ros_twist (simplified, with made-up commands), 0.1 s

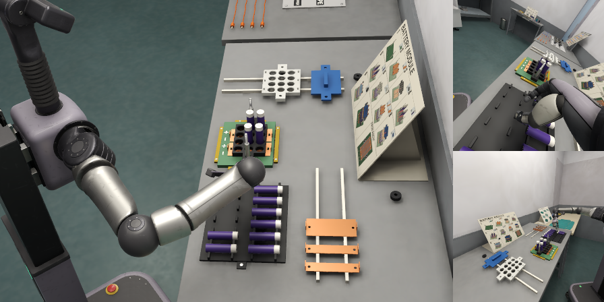R 364 -318 111, -27 27 -92, 74 68 -2, 13, tips 12 21 104, 12 57 105, 6 36 62, -8 34 55. Base. Camera -195 -1310 1263, 36 65 -67, 82 -56 -9

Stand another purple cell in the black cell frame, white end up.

twist: {linear: {x: -0.123, y: -0.130, z: -0.095}, angular: {x: 0.23, y: 0.15, z: 0.28}}
gripper: {position: 0.013}
thumb: {thumb_x: 0.000, thumb_y: 0.000, thumb_z: 0.000}
index: {index_x: 0.000, index_y: 0.000, index_z: 0.000}
middle: {middle_x: 0.000, middle_y: 0.000, middle_z: 0.000}
ring: {ring_x: 0.000, ring_y: 0.000, ring_z: 0.000}
cmd_vel: {linear: {x: 0.000, y: 0.000}, angular: {z: 0.00}}
